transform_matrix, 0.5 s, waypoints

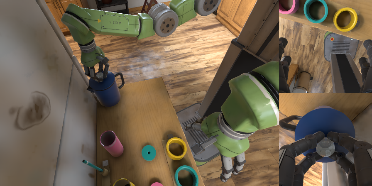R 600 -245 177, 3 0 -100, 87 50 2, 4, tips 19 -9 145, 18 11 145, -18 9 145, -18 -9 145. L 398 221 202, 0 0 -100, 0 -100 0, 126, tips 18 74 147, 18 -74 147, -18 -74 147, -18 74 147. Base. Camera 592 257 630, -19 -57 -80, -90 43 -9
right matrix: -0.500 0.865 0.027 0.600 0.866 0.501 0.001 -0.245 -0.013 0.024 -1.000 0.177; gripper: 0.004; thumb: 0.019 -0.009 0.145; index: 0.018 0.011 0.145; middle: -0.018 0.009 0.145; ring: -0.018 -0.009 0.145
left matrix: 1.000 0.000 0.005 0.398 0.000 -1.000 -0.002 0.221 0.005 0.002 -1.000 0.202; gripper: 0.126; thumb: 0.018 0.074 0.147; index: 0.018 -0.074 0.147; middle: -0.018 -0.074 0.147; ring: -0.018 0.074 0.147
base: 0.000 0.000 0.000

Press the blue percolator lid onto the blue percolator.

right matrix: -0.498 0.867 0.004 0.600 0.867 0.498 0.003 -0.246 0.001 0.005 -1.000 0.182; gripper: 0.000; thumb: 0.017 -0.001 0.142; index: 0.019 -0.001 0.141; middle: -0.018 -0.003 0.141; ring: -0.018 0.001 0.141
left matrix: 1.000 0.000 -0.002 0.405 0.000 -1.000 0.000 0.219 -0.002 0.000 -1.000 0.200
